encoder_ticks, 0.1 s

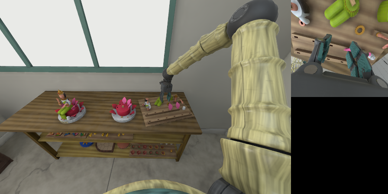R joints 135 30 7 96 -37 -47 18, 754 -420 127, -5 1 -100, -12 -99 -1, 51. Torso joints 641. Base. Head -19 38. Camera 132 -29 702, 75 -25 -61, -32 -95 0
3585,2389,2125,3139,1629,1516,2253,51,641,0,0,2048,1834,2478

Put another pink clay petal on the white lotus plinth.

3589,2412,2109,3140,1613,1510,2223,51,641,0,0,2048,1834,2478
